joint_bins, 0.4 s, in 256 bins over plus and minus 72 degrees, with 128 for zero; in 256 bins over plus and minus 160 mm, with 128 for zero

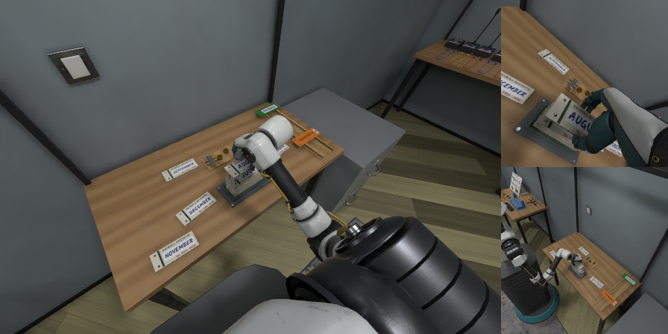R joints 10 24 123 23 -91 8, 464 -288 135, 0 -3 -100, 99 10 0, 52, tips 14 12 124, 24 79 126, 6 79 125, -10 43 56, -22 42 51. Torso joints 360. Base. Head -34 49. Camera 79 -32 661, 52 -38 -77, -56 -83 3

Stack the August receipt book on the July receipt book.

128 128 127 128 128 128 99 128 128 128 128 128 128 128 128 128 128 128 128 128 128 128 128 128 128 128 128 128
